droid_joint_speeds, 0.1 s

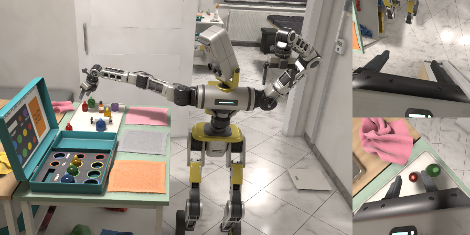R joints 92 136 -79 40 -111 68 22, -255 -816 107, -23 -44 -87, -89 46 0, 52. L joints -13 147 61 86 -30 115 -130, 287 184 441, 0 0 -100, 0 100 0, 110. Torso joints 328. Base. Camera 1758 -276 955, -90 1 -43, -1 100 5

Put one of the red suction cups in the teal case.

[0.28, 0.01, -0.27, -0.01, -0.08, -0.20, 0.03, 0.53, 0.00, 0.01, 0.00, -0.01, 0.01, 0.00, 0.01, 0.00, -0.001, 0.000, 0.000, 0.00]
